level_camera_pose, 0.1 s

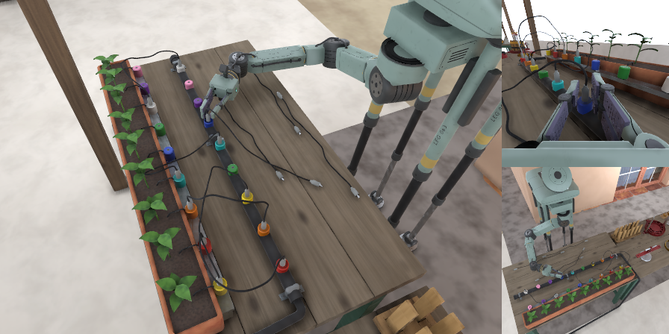R -129 763 844, -35 4 -94, -94 -2 35, 21. Base. Camera 841, 0 78 63, 100 0 0
R468691461465504406406498535021 B500500500

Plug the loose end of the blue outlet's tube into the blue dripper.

R468691463465504406406498535021
